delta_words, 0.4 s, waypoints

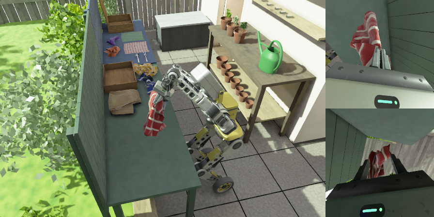R -58 1125 1279, -20 35 -92, 88 47 -2, 60. L -67 877 1050, -52 86 -3, -84 -50 23, 3. Base. Camera 2112, -2 66 75, 100 3 0

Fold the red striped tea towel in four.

R left 5 down 7 near 12 tipnear 5 cw 7 tipright 14 L left 6 up 3 near 2 tipaway 4 ccw 4 tipleft 1 open 2 B500500500
